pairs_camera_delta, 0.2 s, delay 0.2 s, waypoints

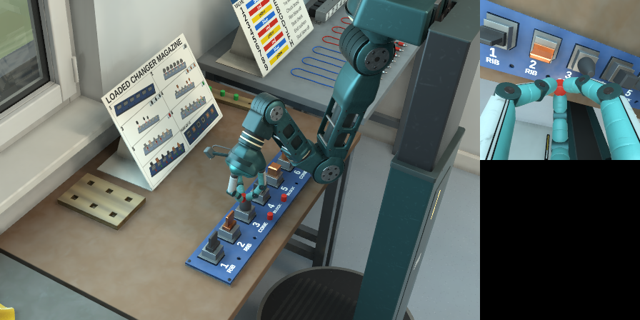R 8 87 1685, -5 76 64, 65 -46 60, 10, tips 0 -13 151, 12 7 151, -12 7 151. Base. Camera 1264, 5 -77 -63

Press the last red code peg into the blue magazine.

position x=+0 y=+94 z=-45 rotation rx=+0.7 ry=-7.5 rz=-5.9 grip=-10 thumb thumb_x=+0 thumb_y=+12 thumb_z=-6 index index_x=-15 index_y=-9 index_z=-10 middle middle_x=+17 middle_y=-9 middle_z=-11 | base forward=+0 left=+0 turn_left=-0.1
